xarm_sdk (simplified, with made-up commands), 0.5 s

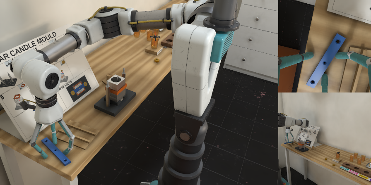R 377 255 13, 0 0 -100, -26 -97 0, 57, tips 0 -36 201, 29 17 199, -30 17 199. Base. Camera -131 678 718, 36 -72 -59, -87 -49 6
arm.set_servo_cartesian([377.3, 255.0, 13.1, -179.9, 0.0, -14.8])
arm.set_gripper_position(277)
arm.move_thumb(0.0, -35.9, 201.3)
arm.move_index(29.4, 17.4, 199.5)
arm.move_middle(-29.8, 17.3, 199.4)
base.move(0.0, 0.0, 0.0)

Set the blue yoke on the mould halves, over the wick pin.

arm.set_servo_cartesian([377.4, 255.4, 13.1, -180.1, -0.1, -14.8])
arm.set_gripper_position(237)
arm.move_thumb(0.0, -25.9, 201.9)
arm.move_index(28.7, 16.9, 199.2)
arm.move_middle(-29.4, 16.7, 199.1)
